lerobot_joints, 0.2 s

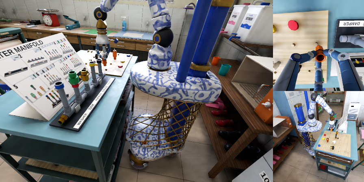R joints 38 21 36 123 -18 41 -46, 428 -39 916, 0 0 -100, 54 84 0, 20, tips 0 -13 146, 18 12 146, -16 9 145. Torso joints 524. Base. Camera 99 754 1235, 9 -81 -58, -99 -16 6
{"j1.pos": 37.5, "j2.pos": 21.0, "j3.pos": 36.1, "j4.pos": 122.9, "j5.pos": -18.4, "j6.pos": 41.4, "j7.pos": -46.5, "grip.pos": 14, "thumb_x.pos": 0.0, "thumb_y.pos": -12.9, "thumb_z.pos": 145.8, "index_x.pos": 18.4, "index_y.pos": 11.8, "index_z.pos": 146.0, "middle_x.pos": -16.3, "middle_y.pos": 9.2, "middle_z.pos": 145.3, "t1.pos": 523.8, "forward.pos": 0.0, "left.pos": 0.0, "turn_left.pos": 0.0}

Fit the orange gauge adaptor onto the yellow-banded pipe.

{"j1.pos": 36.7, "j2.pos": 15.8, "j3.pos": 39.4, "j4.pos": 120.8, "j5.pos": -13.2, "j6.pos": 47.9, "j7.pos": -46.4, "grip.pos": 3, "thumb_x.pos": 0.0, "thumb_y.pos": 7.1, "thumb_z.pos": 134.7, "index_x.pos": -7.5, "index_y.pos": -4.3, "index_z.pos": 128.8, "middle_x.pos": 7.6, "middle_y.pos": -4.6, "middle_z.pos": 129.6, "t1.pos": 523.7, "forward.pos": 0.1, "left.pos": 0.1, "turn_left.pos": 0.0}
